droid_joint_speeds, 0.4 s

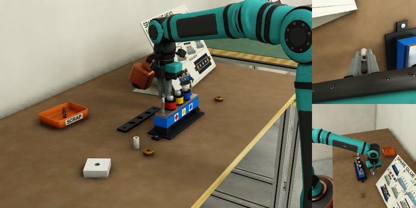R joints 36 7 97 0 76 -113, 599 -395 45, 0 0 -100, -97 24 0, 15. Camera 205 878 573, 29 -87 -39, -95 -31 -1

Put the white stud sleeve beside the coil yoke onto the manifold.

[0.04, -0.12, -0.22, 0.00, 0.34, -0.04, 1.00]
